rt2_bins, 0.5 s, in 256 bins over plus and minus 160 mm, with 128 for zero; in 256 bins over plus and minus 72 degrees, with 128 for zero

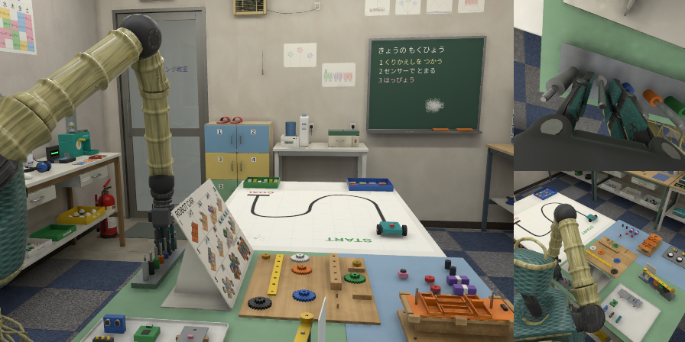R 615 11 778, 0 0 -100, -73 -68 0, 27. Base. Camera -64 -1298 1309, 63 76 -18, 77 -64 -1

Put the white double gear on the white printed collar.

0 129 128 193 128 128 128 192 128 128 128
